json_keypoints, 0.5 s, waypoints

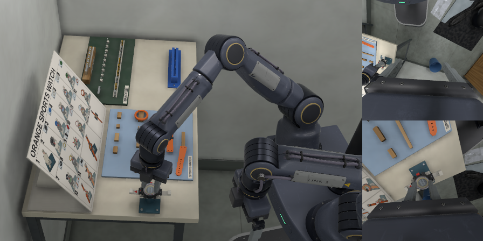R 557 -88 83, 1 0 -100, -80 60 0, 30. L 399 198 321, 0 0 -100, 0 100 0, 110. Base. Camera 763 766 1384, -21 -63 -75, -97 25 6
{"right": {"points": [556.6, -88.7, 202.7, 577.1, -103.5, 82.7, 537.5, -73.5, 82.6]}, "left": {"points": [399.5, 198.0, 441.2, 399.3, 263.0, 321.2, 399.3, 133.0, 321.2]}, "base": [0.0, 0.0, 0.000]}

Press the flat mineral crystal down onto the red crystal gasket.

{"right": {"points": [557.4, -88.6, 199.3, 571.3, -98.8, 79.3, 544.1, -78.1, 79.3]}, "left": {"points": [399.8, 198.1, 441.1, 399.7, 263.1, 321.1, 399.7, 133.1, 321.1]}}
